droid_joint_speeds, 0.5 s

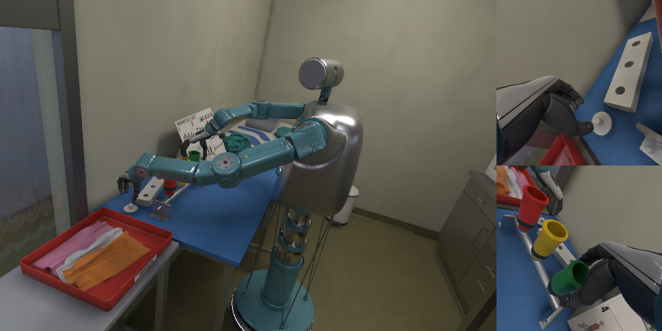R joints 84 0 -90 75 49 -65 56, 532 107 170, 2 -1 -100, 90 45 1, 73, tips 15 2 125, 21 91 126, 4 91 126. L joints 61 39 -49 42 83 -45 -35, 647 402 78, 10 -4 -99, -94 33 -10, 41, tips 15 -19 124, 21 -75 125, 4 -75 125. Torso joints 382. Base. Camera 3 1214 724, 22 -88 -41, -93 -31 17

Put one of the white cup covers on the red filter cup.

[0.03, 0.00, 0.03, 0.02, 0.03, -0.04, -0.01, 0.24, 0.000, 0.000, 0.000, 0.000, 0.000, 0.000, 0.000, 0.000, 0.000, 0.00, 0.00, 0.00, 0.00, 0.00, 0.00, 0.00, 0.57, 0.000, 0.000, 0.000, 0.000, 0.000, 0.000, 0.000, 0.000, 0.000, 0.000, 0.000, 0.000, 0.000]
